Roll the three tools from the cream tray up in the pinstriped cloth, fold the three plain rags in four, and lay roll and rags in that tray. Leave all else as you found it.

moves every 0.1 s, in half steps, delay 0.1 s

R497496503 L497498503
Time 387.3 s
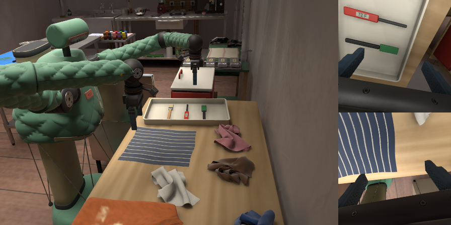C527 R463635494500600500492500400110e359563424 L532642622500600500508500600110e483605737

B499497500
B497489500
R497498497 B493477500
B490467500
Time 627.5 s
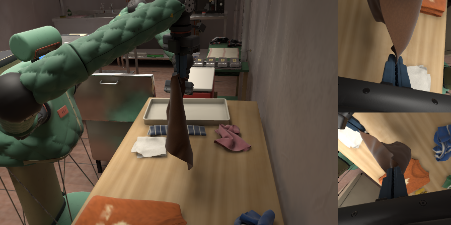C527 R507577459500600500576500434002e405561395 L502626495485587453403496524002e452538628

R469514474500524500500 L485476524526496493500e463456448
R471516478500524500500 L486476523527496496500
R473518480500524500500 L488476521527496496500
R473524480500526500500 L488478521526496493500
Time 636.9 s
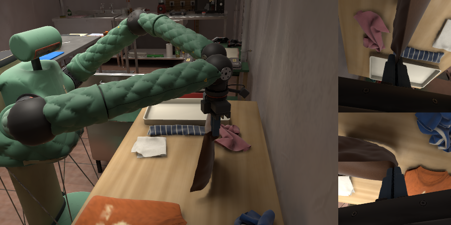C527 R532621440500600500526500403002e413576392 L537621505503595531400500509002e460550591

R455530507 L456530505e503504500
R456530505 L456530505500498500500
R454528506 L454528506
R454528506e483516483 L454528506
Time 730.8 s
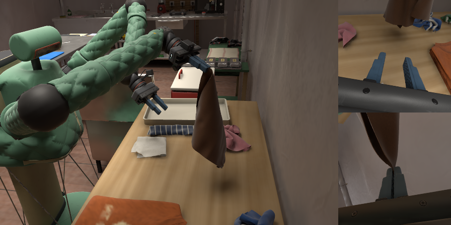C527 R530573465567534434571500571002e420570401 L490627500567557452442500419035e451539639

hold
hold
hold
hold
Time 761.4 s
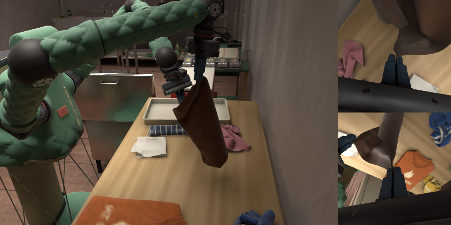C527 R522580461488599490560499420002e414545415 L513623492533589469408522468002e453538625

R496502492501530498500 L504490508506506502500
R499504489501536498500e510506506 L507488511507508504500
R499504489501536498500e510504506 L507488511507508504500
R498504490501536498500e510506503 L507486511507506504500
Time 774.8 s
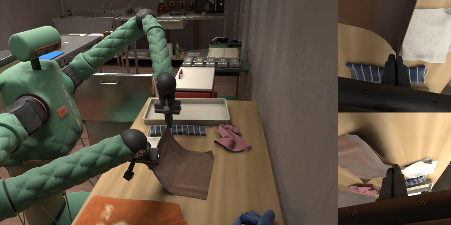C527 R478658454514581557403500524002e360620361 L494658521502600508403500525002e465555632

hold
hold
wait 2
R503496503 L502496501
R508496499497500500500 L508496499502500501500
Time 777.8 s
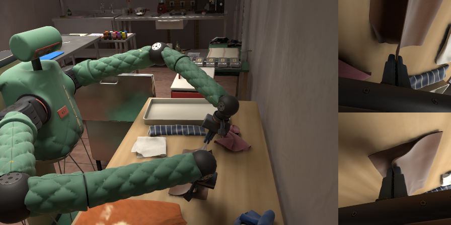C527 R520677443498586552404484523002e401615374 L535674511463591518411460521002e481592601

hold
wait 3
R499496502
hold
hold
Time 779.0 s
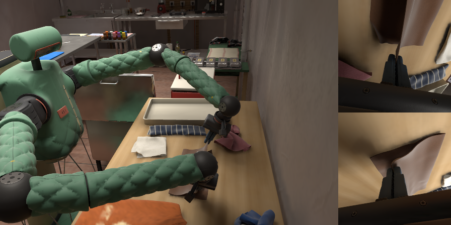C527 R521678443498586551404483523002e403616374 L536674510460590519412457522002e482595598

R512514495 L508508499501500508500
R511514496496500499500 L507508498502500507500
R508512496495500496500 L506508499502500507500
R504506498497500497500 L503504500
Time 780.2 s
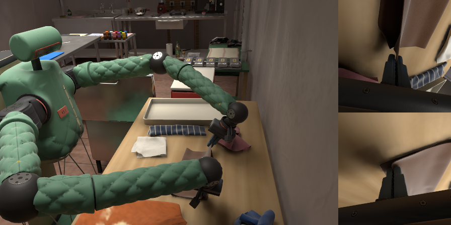C527 R525683441499587549404485524002e405617376 L539678509453586521416450520002e482602592

hold
L499496502
Le499518470
L497496503
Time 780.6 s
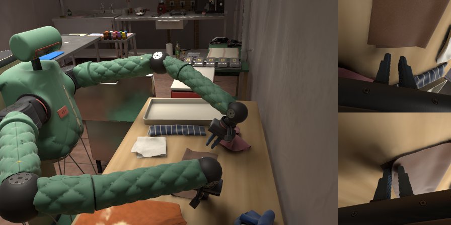C527 R525684441499587548404486524014e405617376 L539678509454586520416450521016e482601592

hold
hold
R499494502
R498490499 L502496504
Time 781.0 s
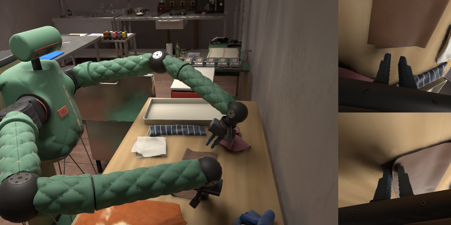C527 R525684441499588548404486524014e405616376 L539678509454586520416450521016e482601592

R499484494 L505494507
R500474487 L511490512
R501462483500500500505e512492507 L516486518500500500504
R501452480494498498500e508484506 L517484520
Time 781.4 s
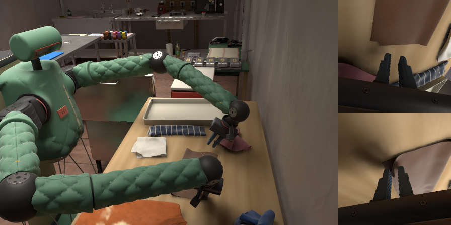C527 R525679438499587549404486524016e404615375 L542676511454586520416450521016e482601592

R501448483490498494509e508482506 L517482517500500500509
R497444485486500491500e500480503 L516480516
R496444486485500490504e500480503 L513480513500502500504
R496446489484498492500 L508480512
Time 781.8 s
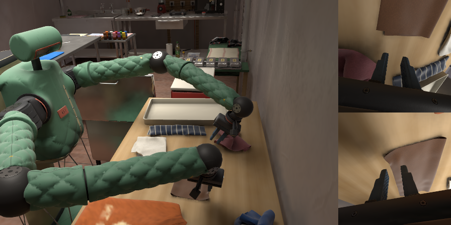C527 R525668434504591540403494524029e401609374 L546673514453586520416450521029e482601592

R496454492487498494500 L505482509500500500500
R495466496491498495500 L504486508
R496478499495500496500
R497488500497500497500 L499494502
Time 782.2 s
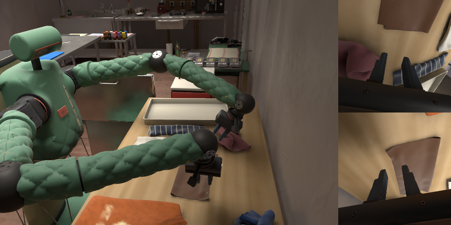C527 R525661432508594534403499524029e400607374 L547671515453586520416450521029e482600592

hold
R497496503
hold
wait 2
R500492497498498499500 L494494501500496497500
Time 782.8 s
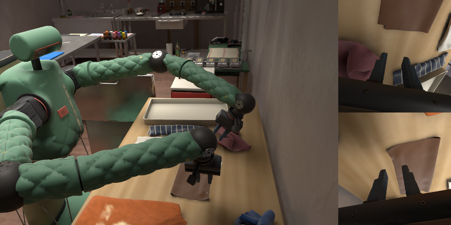C527 R525661432508594533403500524029e399606374 L547670515453586521416450521029e482600592

R501486490497496500500 L491488495501492496503
R502478478494492501500 L487480487499486492500
R504472470493490499500 L484474479499480489500
R505466463490486499500 L482470475499474486500
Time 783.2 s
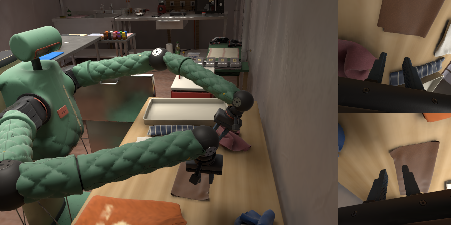C527 R526657427506595530402501518029e400605375 L545667512457589516412455512032e482596595

R506462458490484499500e526484516 L479470472498470483504
R509462458487484500500 L479470469500468482500
R508462460487484500500 L479474469498468483500e491474492
R505468463487484500500 L480478471498468483500
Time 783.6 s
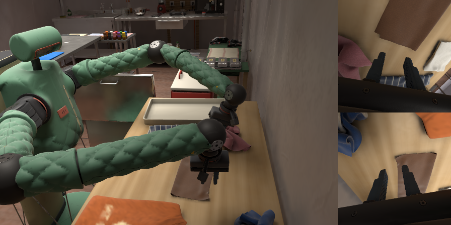C527 R528651419504597524400502508029e401602376 L542662506464593508407465494036e480589598

R504468464488484498500 L480480471498468483504
R503470469488482498500 L480488471498468483500
R503472471487482500500 L480490471498468483500
R502476476490482499500 L479494472500468484500
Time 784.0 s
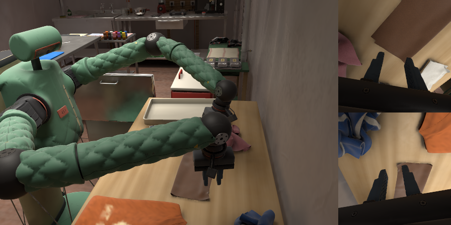C527 R529644411501599515400503493029e403599378 L537659498477597499408478469040e477578600

R504476477493480499500 L477496471502466488505
R501476477493480499500 L476502470504466493500
R501476477493480499500 L477506471504466493500
R499478479494480498500 L475510471504466493500
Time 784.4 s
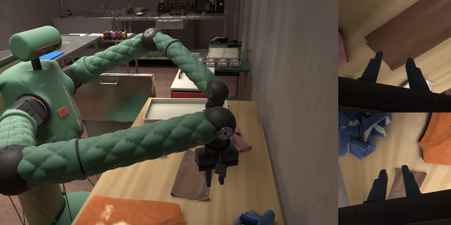C527 R530640405500599510402502478029e404597379 L533660491485599497417486446045e474572597

R501478480494480498500e520492514 L475510471504464493504e489494454
R500478482493478499500 L476512472505464491500
R498478483494478501500 L476514472505466491503
R500482484494480501500 L476518472504466493500
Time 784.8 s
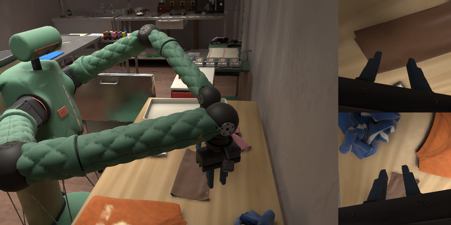C527 R530636400499600506407502463029e405595379 L528664485491600497434492425052e470567590

R500484487494480498500 L478522474504466493500e497516456
R501486490494478498500 L479526475504466493500e500520456
R498488493493478499500 L481526476504466493504e503528459
R498490496494478501500 L482528477504468493500e511540465
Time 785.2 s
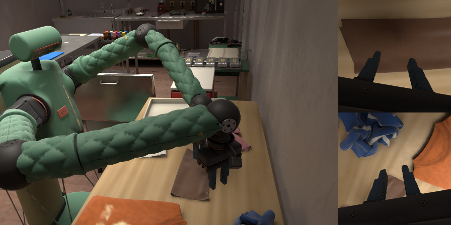C527 R531634398500600502414501448029e405594380 L524670478497600499455498411056e468566584

R498494499496476499500 L484536479502470494500e516550469
R499494502498474499500 L487550481501476496500e522560471
R497496503498476499500 L490558487501482498500e528576479
R499496502500482500500 L492548491500488500500e524568484
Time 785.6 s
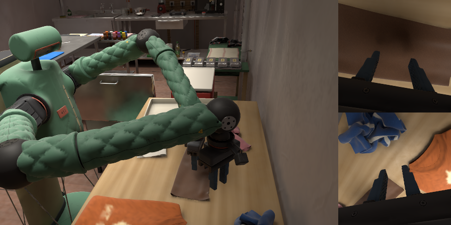C527 R531634397500600500425500434029e405594380 L521680474500600501472501404056e471575581

R499496502500488500500 L495530496
L497510500498498499500
R495494503 L496500502
hold
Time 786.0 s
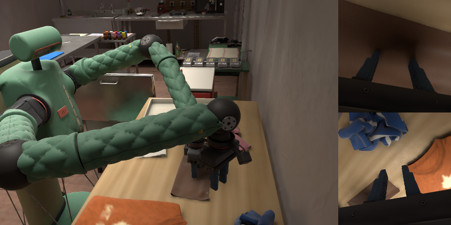C527 R531634397500600500429500430029e405595380 L521685473500600500475500403056e473578581

hold
hold
hold
hold
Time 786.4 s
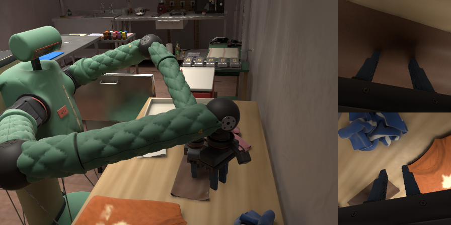C527 R531634397500600500429500430029e405595380 L521685473500600500475500403056e473578581

L499496502
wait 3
L499500502
L499502502
L497504503
L497506503
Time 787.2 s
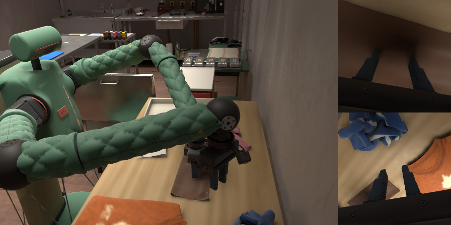C527 R531634397500600500429500430029e405595380 L521686473500600500475500403056e473578580

L499506502
L497506503
hold
hold
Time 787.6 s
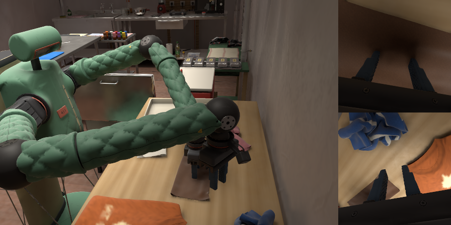C527 R530634397500600500429500430029e405595380 L521686473500600500475500403056e473579580

L497506503500500500494
hold
hold
hold
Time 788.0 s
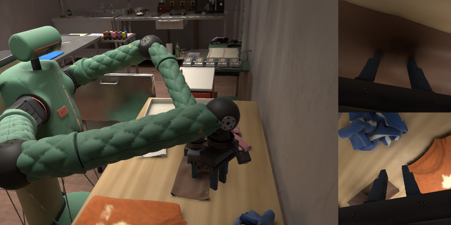C527 R531634397500600500429500430029e405595380 L521686473500600500475500403050e473579580

L499506502500500500495
hold
L496504502
hold
L497506503500500500494
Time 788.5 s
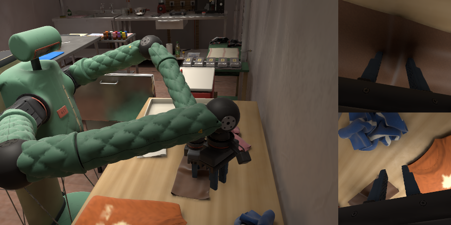C527 R531634397500600500429500430029e405595380 L521686473500600500475500403045e473579580

hold
L497504503
hold
L497506503500500500495
hold
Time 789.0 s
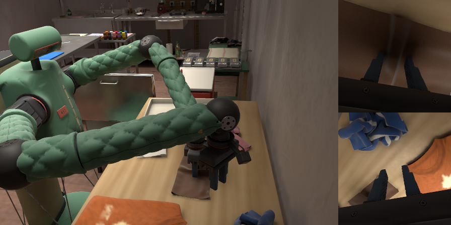C527 R531634397500600500429500430029e405595380 L521686473500600500475500403035e473579580

hold
L497504503
L497504503500500500494
L497506503
hold
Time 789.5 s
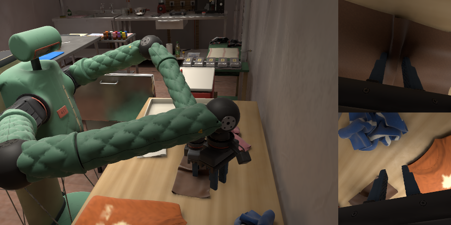C527 R531634397500600500429500430029e405595380 L521686473500600500475500403029e473579580

hold
L496504502500500500495
hold
L497506503
hold
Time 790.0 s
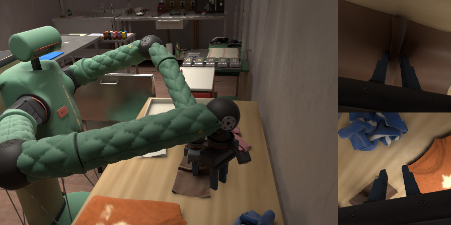C527 R531634397500600500429500430029e405595380 L521686473500600500475500403025e473579580

L496506502500500500495
hold
L497504503
hold
L497506503500500500494
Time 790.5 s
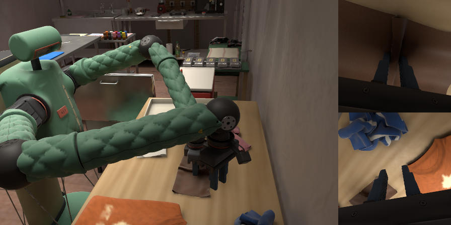C527 R531634397500600500429500430029e405595380 L521686473500600500475500403020e473579580

hold
hold
hold
L496504502502500501495
hold
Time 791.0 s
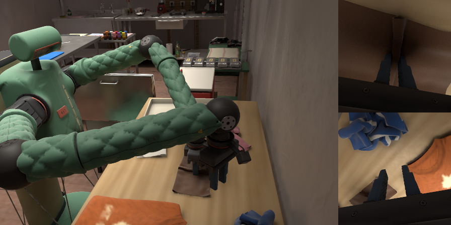C527 R531634397500600500429500430029e405595380 L521686473500600500475500403012e473579580

L497506503
L497506503
L497506503500500500494
L497506503500500500494
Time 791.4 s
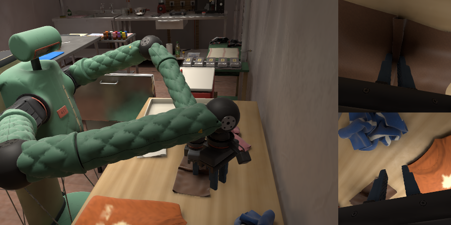C527 R531634397500600500429500430029e405595380 L521686473500600500475500403009e473579580

hold
L497504503
L497504503500502500495
hold
L496506502
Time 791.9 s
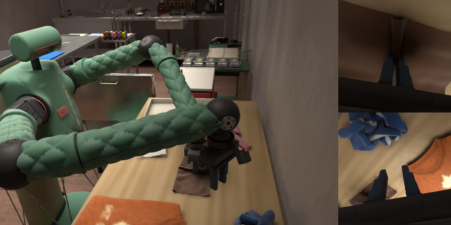C527 R531634397500600500429500430029e405595380 L521686473500600500475500403008e473579580

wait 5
L497498503
L496496502
L496488502
L496476502
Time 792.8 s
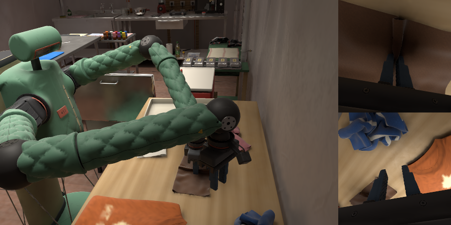C527 R531634397500600500429500430029e405595380 L521686473500600500475500403007e473579580

L496466502
L496462502
L499460502
L499460502
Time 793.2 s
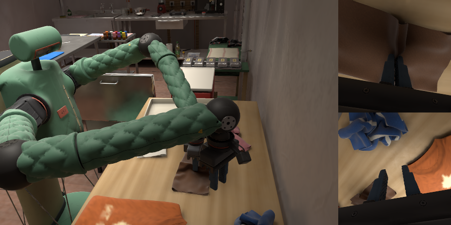C527 R531634397500600500429500430029e405595380 L521680473500600500475500403004e472576581

L499464502500498500490
L497470503
L497476503
L499484502
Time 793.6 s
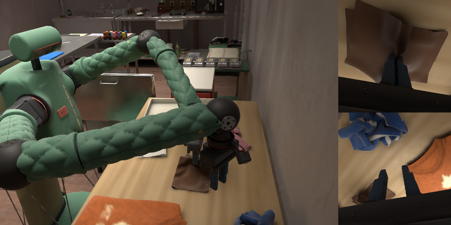C527 R531634397500600500429500430029e405595380 L521672473500600501475501403003e471572582

hold
hold
hold
L497496503
L497492503
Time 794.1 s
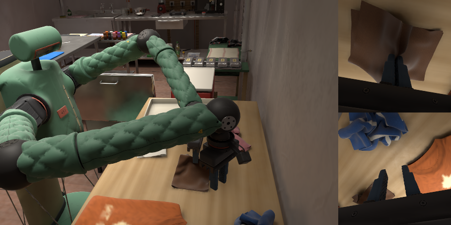C527 R531634397500600500429500430029e405595380 L521671473500600501475501403003e470572582

L497488503
L497480503
L499468504497500500500
L500456503
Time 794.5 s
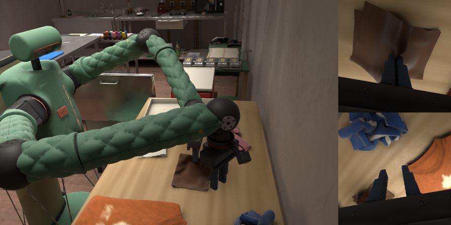C527 R531634397500600500429500430029e405595380 L521670473500600501475501403003e470571583

L499450504
L497448503500502500500
L499448502e494498485
L499450502500502500500
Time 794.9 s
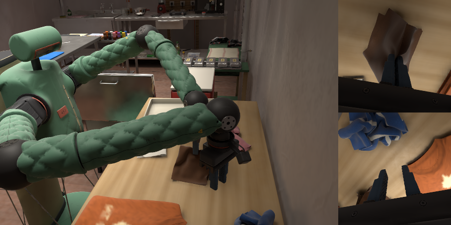C527 R531634397500600500429500430029e405595380 L521659473500600499475499403003e468566585

L497450500500506500500
L498450499500514500500
L497450495500524500500
L496454492500528500500
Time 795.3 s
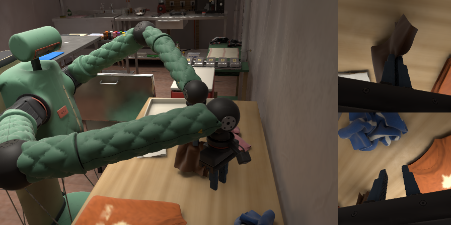C527 R531634397500600500429500430029e405595380 L521648473500600500467500406003e467563585

L496460489500526500500
L498468490500520500500
L496480492498512499500
L497488497498508499500
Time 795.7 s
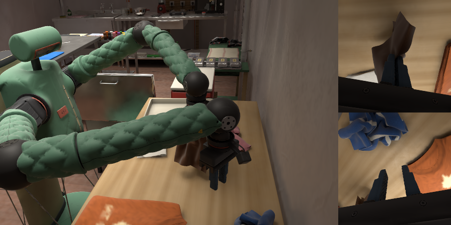C527 R531634397500600500429500430029e405595380 L521641470500600500452500412003e466563584

hold
L499496504
hold
L499496502
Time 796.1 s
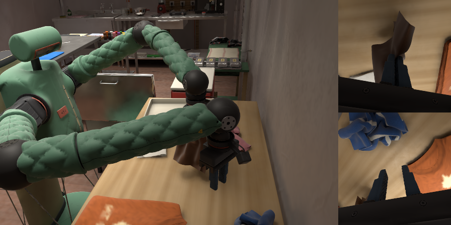C527 R531634397500600500429500430029e405595380 L521640470500600499450499414003e466563584

hold
hold
hold
hold
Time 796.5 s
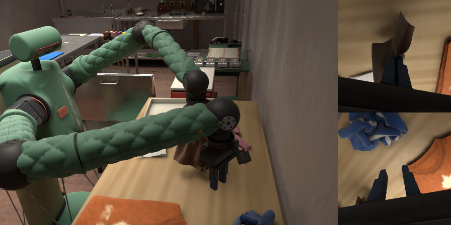C527 R531634397500600500429500430029e405595380 L521640470500600499450499414003e466563584

hold
hold
hold
hold
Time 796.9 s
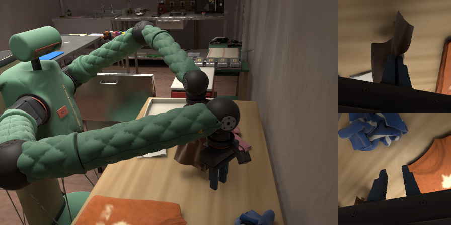C527 R531634397500600500429500430029e405595380 L521640470500600499450499414003e466563584

hold
hold
hold
hold
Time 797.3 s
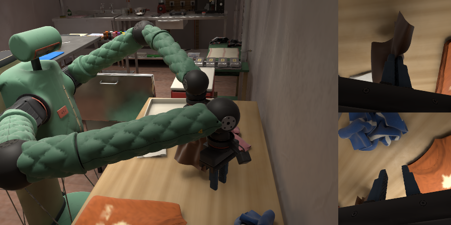C527 R531634397500600500429500430029e405595380 L521640470500600499450499414003e466563584

hold
hold
L499496502500504500500
L498498499500510500500
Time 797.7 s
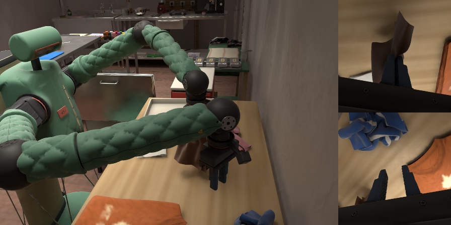C527 R531634397500600500429500430029e405595380 L521640470500600499449499414003e466563584

L500500497500516500500
L499500494500524500500
L501500493500530500500
L501504490500534500500
